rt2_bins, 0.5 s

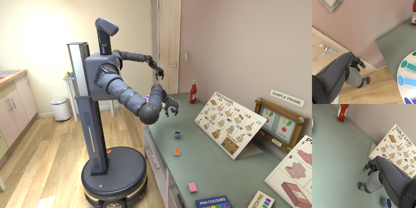R 452 -120 65, 0 0 -100, 99 15 0, 24, tips 15 19 124, 15 74 125, 6 44 74, -10 40 66, -21 39 60. L 450 486 147, 0 0 -100, -95 -32 0, 19, tips 16 -23 125, 15 -70 126, 7 -43 74, -10 -40 66, -21 -39 60. Base. Camera 242 -1135 604, 9 91 -41, 99 -11 -2

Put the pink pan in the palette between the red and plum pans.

0 132 35 128 128 127 121 191 128 128 128 128 128 128 128 128 128 128 128 128 128 128 128 128 128 128 128 128 128 204 128 128 128 128 128 128 128 128 128 128 128 128 128 128 128 128 128 128
